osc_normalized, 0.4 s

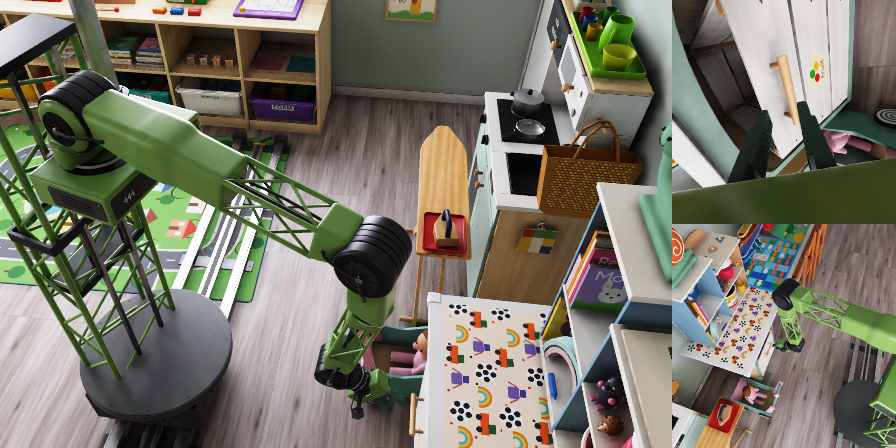R 824 23 444, 71 20 -68, -65 -20 -73, 32. Base. Camera 963 -737 1891, -28 65 -71, 92 40 0

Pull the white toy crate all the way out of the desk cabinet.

[0.012, 0.005, -0.064, 0.021, 0.006, -0.004, 0.39, 0.000, 0.000, 0.000]
